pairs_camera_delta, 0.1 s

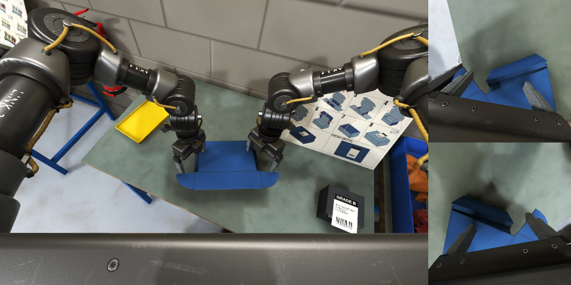R 171 57 710, -1 64 77, 62 61 -50, 107. L -80 61 707, 2 64 77, 59 -63 50, 107. Base. Head 0 58. Camera 745, 0 -53 -85

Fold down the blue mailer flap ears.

R: position x=+0 y=-7 z=-10 rotation rx=+0.0 ry=+0.0 rz=+0.1 | L: position x=+0 y=-5 z=-10 rotation rx=-0.1 ry=+0.0 rz=+0.0
